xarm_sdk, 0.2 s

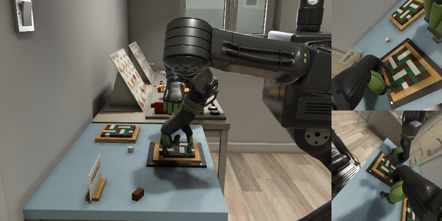R 385 -141 75, 0 0 -100, -9 100 0, 20, tips 15 22 124, 15 71 126, 6 44 74, -10 40 66, -21 39 60. L 373 40 37, -17 -2 -99, -98 -9 17, 36, tips 15 -12 125, 15 -82 126, 6 -44 74, -10 -40 66, -22 -39 59. Base. Camera 318 911 419, 10 -95 -28, -99 -11 1
right.set_servo_cartesian([385.0, -141.3, 74.8, 179.9, 0.3, -174.8])
right.set_gripper_position(177)
right.move_thumb(15.1, 22.3, 124.4)
right.move_index(15.0, 70.8, 125.5)
right.move_middle(6.2, 43.7, 74.0)
right.move_ring(-9.6, 40.4, 65.6)
right.move_little(-21.0, 38.8, 59.8)
left.set_servo_cartesian([372.9, 40.5, 36.5, 170.3, -0.1, -84.5])
left.set_gripper_position(316)
left.move_thumb(14.8, -12.0, 124.6)
left.move_index(14.7, -81.6, 125.6)
left.move_middle(6.5, -43.8, 73.9)
left.move_ring(-10.1, -40.2, 66.0)
left.move_little(-21.6, -38.9, 59.4)
base.move(0.0, 0.0, 0.0)

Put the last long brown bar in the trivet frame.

right.set_gripper_position(179)
right.move_thumb(15.2, 22.0, 124.4)
right.move_index(14.8, 71.0, 125.5)
right.move_middle(5.8, 43.0, 73.5)
right.move_little(-21.6, 38.7, 59.8)
left.set_servo_cartesian([375.4, 41.1, 36.6, 170.3, -0.1, -84.5])
left.set_gripper_position(309)
left.move_thumb(15.2, -11.9, 124.6)
left.move_index(14.7, -81.1, 125.6)
left.move_middle(6.5, -43.8, 74.0)
left.move_ring(-10.1, -40.2, 66.1)
left.move_little(-21.4, -38.8, 59.5)
base.move(0.0, 0.2, 0.0)
